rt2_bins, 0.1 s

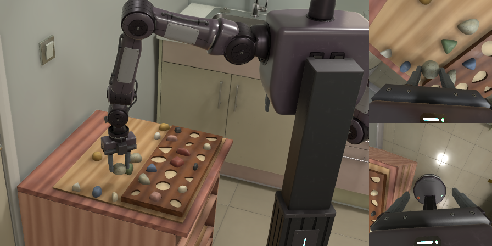R 373 -44 983, 0 0 -100, 0 -100 0, 110. L 137 580 884, 0 0 -100, 32 -95 1, 46. Base. Camera -1308 551 1915, 85 -11 -51, -10 -99 5

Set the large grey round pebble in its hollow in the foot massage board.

0 128 128 128 128 128 128 0 123 112 128 129 128 128 161 128 128 128
